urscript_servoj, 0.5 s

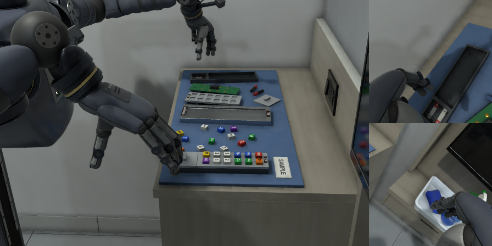R joints 101 104 -63 144 -85 86 -139, 319 -347 260, 0 0 -100, 100 0 0, 96, tips 15 -12 123, 21 106 124, 4 106 125, -13 107 122, -28 104 102. L joints 15 79 -6 106 55 -93 80, 457 526 114, -2 -18 -98, -43 -88 17, 78, tips 15 -1 125, 24 -93 125, 6 -94 125, -10 -40 66, -21 -39 60. Torso joints 612. Base. Camera 403 -959 643, -1 89 -47, 100 0 -3
servoj([1.7545, 1.8213, -1.0915, 2.5102, -1.4812, 1.4996, -2.4285]) # right
rq_move(0) # right
set_thumb([0.015, -0.012, 0.123]) # right
set_index([0.021, 0.106, 0.124]) # right
set_middle([0.004, 0.106, 0.125]) # right
set_ring([-0.013, 0.107, 0.122]) # right
set_little([-0.028, 0.104, 0.102]) # right
servoj([0.2539, 1.3734, -0.1098, 1.8569, 0.9655, -1.6287, 1.3882]) # left
rq_move(48) # left
set_thumb([0.015, -0.001, 0.125]) # left
set_index([0.024, -0.093, 0.125]) # left
set_middle([0.006, -0.094, 0.125]) # left
set_ring([-0.010, -0.040, 0.066]) # left
set_little([-0.021, -0.039, 0.060]) # left
set_torso([0.612])
set_base([0.000, 0.000, 0.0000])

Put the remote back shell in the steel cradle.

servoj([1.7530, 1.8229, -1.0935, 2.5116, -1.4831, 1.4969, -2.4287]) # right
servoj([0.6589, 1.3061, -0.5858, 1.7320, 0.9400, -1.6554, 1.5479]) # left
set_thumb([0.015, -0.001, 0.124]) # left
set_base([0.000, 0.000, -0.0003])
